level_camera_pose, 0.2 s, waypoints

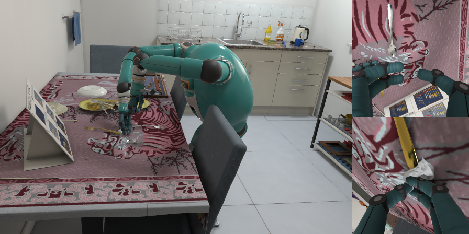R -220 670 1383, 12 79 -60, 38 52 77, 0, tips 0 -5 145, 12 1 146, -12 3 148. L -158 506 1235, -12 99 -6, -22 -9 -97, 21, tips 0 20 130, 12 -18 130, -12 -18 130. Base. Camera 690, 2 38 92, 100 -6 0
R445668596512579440538552577000t500500500i500500500m500500500 L461626559488599494478491403021t500500500i500500500m500500500 B500500500

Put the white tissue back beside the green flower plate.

R445668596513579440538552577000t500513494i500492496m500488494 L461626559488599494478491403022t500501500
